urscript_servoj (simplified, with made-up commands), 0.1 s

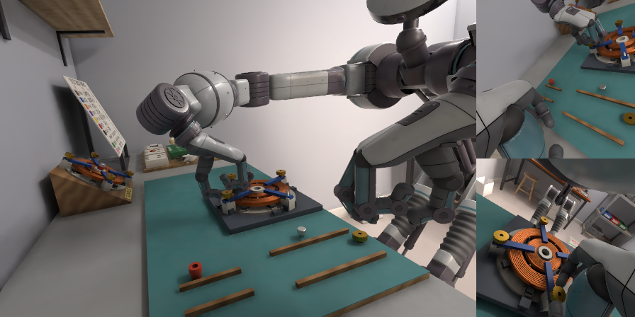R joints 122 9 -94 57 124 -107 -122, 771 45 68, 0 3 -100, -99 12 0, 13, tips 24 35 133, 26 82 135, 8 54 93. L joints 148 84 -113 118 91 -54 4, 642 390 125, 0 0 -100, -86 51 0, 17, tips 24 -32 133, 26 -84 135, 9 -54 93. Torso joints 362. Base. Camera 923 626 313, -30 -92 -25, -94 33 -9
right: servoj([2.1364, 0.1606, -1.6412, 0.9897, 2.1623, -1.8673, -2.1380])
right: rq_move(228)
right: set_thumb([0.024, 0.035, 0.133])
right: set_index([0.026, 0.082, 0.135])
right: set_middle([0.008, 0.054, 0.093])
left: servoj([2.5842, 1.4614, -1.9771, 2.0648, 1.5892, -0.9452, 0.0717])
left: rq_move(218)
left: set_thumb([0.024, -0.032, 0.133])
left: set_index([0.026, -0.084, 0.135])
left: set_middle([0.009, -0.054, 0.093])
set_torso([0.362])
set_base([0.000, 0.000, 0.0000])

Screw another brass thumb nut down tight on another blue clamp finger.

right: servoj([2.1936, 0.0729, -1.7632, 0.9830, 2.0531, -2.0110, -2.5893])
left: servoj([2.5815, 1.4632, -1.9791, 2.0664, 1.5872, -0.9410, 0.0717])
left: rq_move(219)
left: set_thumb([0.025, -0.032, 0.133])
left: set_index([0.026, -0.085, 0.135])
left: set_middle([0.009, -0.054, 0.092])
set_torso([0.364])
